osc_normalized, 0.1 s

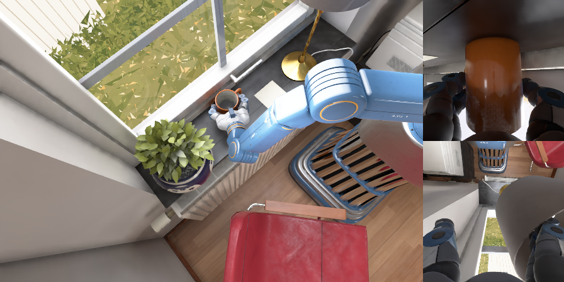R 447 31 518, 0 0 -100, 0 100 0, 115, tips 0 -72 116, 15 70 118, -15 70 118. L 509 477 64, 81 -42 -41, 46 89 0, 70, tips 0 48 116, 16 -45 117, -15 -46 117. Camera 194 719 862, 30 -14 -94, -65 -76 -10

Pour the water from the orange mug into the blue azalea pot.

[0.000, 0.000, 0.000, 0.000, 0.000, 0.000, -1.00, 0.000, 0.000, 0.000, 0.000, 0.000, 0.000, 0.000, 0.000, 0.000, -0.011, -0.018, 0.055, 0.001, 0.003, -0.006, 0.02, 0.000, 0.000, 0.000, 0.000, 0.000, 0.000, 0.000, 0.000, 0.000]
